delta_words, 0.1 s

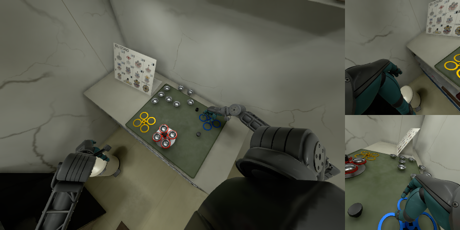R 248 761 358, -27 94 -22, -63 0 78, 22, tips 15 21 124, 15 73 125, 6 43 74, -10 40 66. L -346 566 95, 0 100 0, 76 0 -65, 96, tips 15 12 123, 21 -106 124, 4 -106 125, -13 -107 122. Base. Camera 1673, 0 89 45, 100 0 0

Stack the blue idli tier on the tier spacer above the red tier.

R right 36 down 11 away 13 tipaway 0t500500500i500500500m500500499r500500499 L right 0 B500500500
